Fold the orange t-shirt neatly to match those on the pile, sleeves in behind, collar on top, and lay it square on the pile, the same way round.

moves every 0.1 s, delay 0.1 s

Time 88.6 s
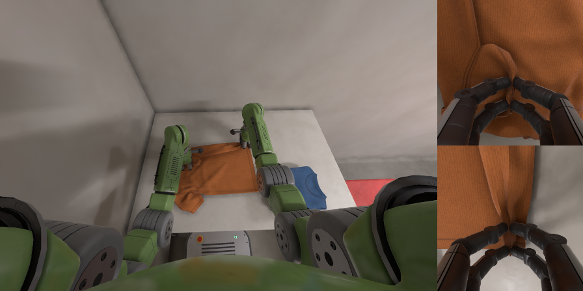C558 R535689369500600500489500599000t518491645i518507644m482508644r482492644e543623292 L459687335500600500513500401000t519508645i518494644m482492645r482508645e451633259 E497558

hold
hold
hold
hold
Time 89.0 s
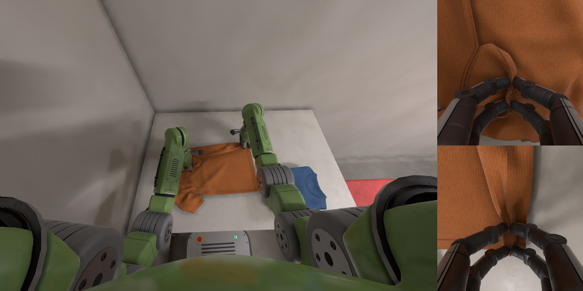C558 R535689369500600500489500599000t518491645i518507644m482508644r482492644e543623292 L459687335500600500513500401000t519508645i518494644m482492645r482508645e451632259 E497558

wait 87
L500502497
L500505496t500483491i500524486m500527484r500474485
L500504496t500486493i500520489m500522488r500479489
L500501497t500488494i500518491m500520490r500481491
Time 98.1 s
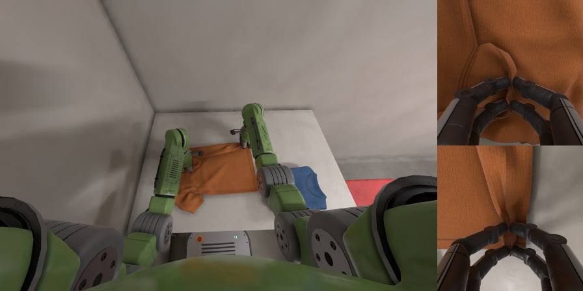C558 R535689369500600500489500599000t518491645i518507644m482508644r482492644e543623292 L459688334500600499513500401000t519508645i518494644m482492645r482508645e451633258 E497558

L500499497t500492496i500512494m500514493r500486494
L500499497t499500500i500501499m500503498r500498499
L500499497t500506502i500492502m500494501r500507502
L500500497t500506502i500492502m500494501
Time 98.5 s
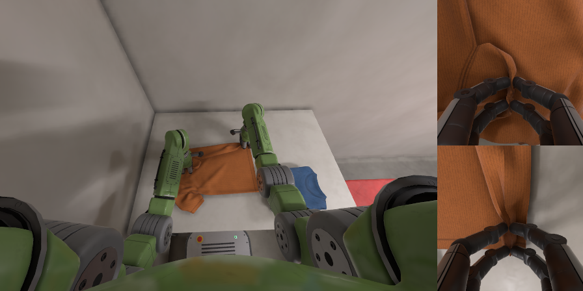C558 R535689369500600500489500599000t518491645i518507644m482508644r482492644e543623292 L459688333500600500513500401002t519510645i518492645m482491645r482508645e451633257 E497558

L501500497t500510501i500488502m500489501r500512502
L501499497t500503500i500495501m500495501r500505501
L500499497t500505500i500494500m500494500r500506500
L500499497t500502500i500497500m500498500r500502500
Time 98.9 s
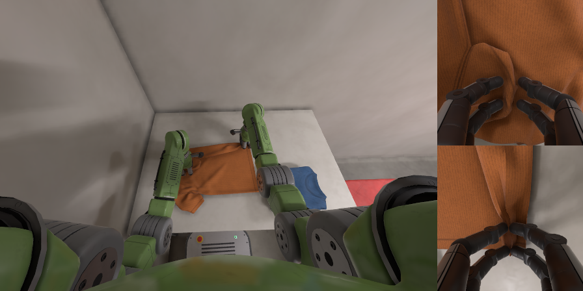C558 R535689369500600500489500599000t518491645i518507644m482508644r482492644e543623292 L459688332500600500513500401019t519517646i518483647m482482647r482518647e451633256 E497558

L500500496t500506500i500494500m500495500r500505500
Lt500502500i500498500m500498500r500502500
L500500497t500505500i500495500m500494500r500506500
L500498498i500496500
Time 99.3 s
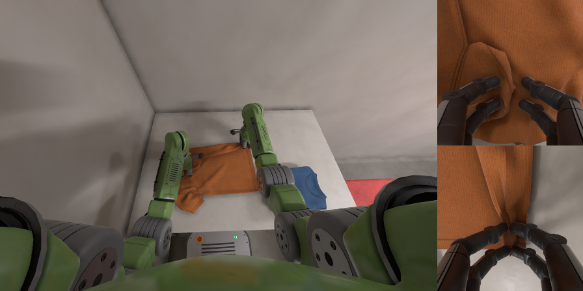C558 R535689369500600500489500599000t518491645i518507644m482508644r482492644e543623292 L459688331500600500513500401028t519522647i518478646m482478647r482522647e451633255 E497558

L499491500
L497483503
L496480505
L497481505
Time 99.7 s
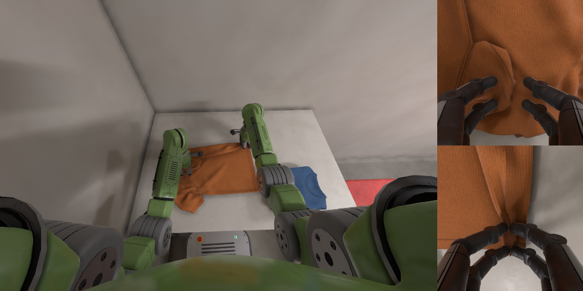C558 R535689369500600500489500599000t518491645i518507644m482508644r482492644e543623292 L459683332500600500513500401035t519525647i518475647m482474647r482526647e451632257 E497558

L498487503
Le499494501
hold
hold
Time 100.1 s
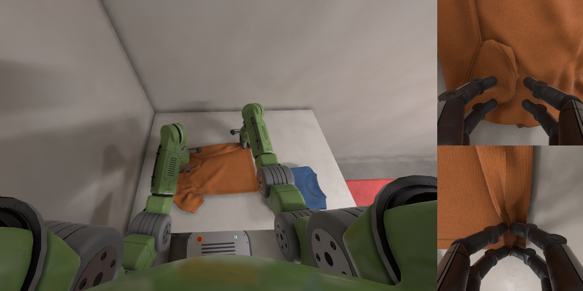C558 R535689369500600500489500599000t518491645i518507644m482508644r482492644e543623292 L458680333500600500513500401035t519525647i518475647m482474647r482526647e451630258 E497558

hold
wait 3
L496498507
L492495516
R500499499 L489493524
